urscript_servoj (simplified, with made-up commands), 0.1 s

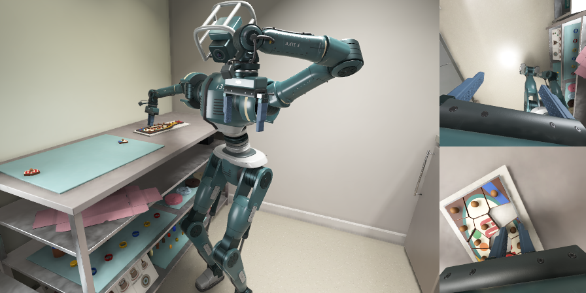R joints 93 122 -108 57 -71 72 -72, 42 -776 903, 20 1 -98, 5 -100 0, 22. L joints 9 120 11 114 126 -95 27, 318 375 1180, 0 0 -100, 0 -100 0, 110. Torso joints 414. Base. Camera 801 833 1335, -62 -71 -32, -76 65 3
right: servoj([1.6226, 2.1339, -1.8832, 0.9873, -1.2470, 1.2600, -1.2590])
right: rq_move(204)
left: servoj([0.1562, 2.1002, 0.1991, 1.9977, 2.2001, -1.6555, 0.4685])
left: rq_move(0)
set_torso([0.414])
set_base([0.000, 0.000, 0.0000])

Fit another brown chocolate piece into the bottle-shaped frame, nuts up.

right: servoj([1.6062, 2.1456, -1.8191, 1.0173, -1.2771, 1.3018, -1.2459])
left: servoj([0.1554, 2.1022, 0.2012, 1.9954, 2.2022, -1.6569, 0.4676])
set_torso([0.413])
